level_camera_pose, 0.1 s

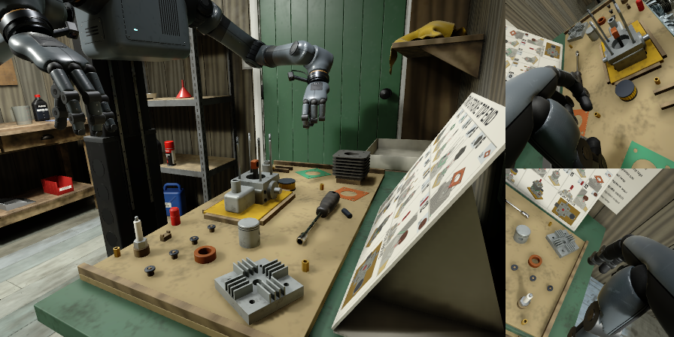R -268 44 476, 0 100 0, 84 0 -54, 96, tips 17 -13 122, 29 106 123, 6 107 125, -18 107 121. L 167 134 917, 0 100 0, 25 0 97, 21, tips 17 -21 107, 26 -72 109, 6 -44 75, -13 -40 67. Base. Camera 301, -1 26 96, 100 5 0
R433511369500600500584500446096t500500500i500500500m500500500r500500500 L542533479500600500525500597021t500500500i500500500m500500500r500500500 B500500500

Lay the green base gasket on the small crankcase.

R433517369500600500584500446096 L542539479500600501525500597021r500500499
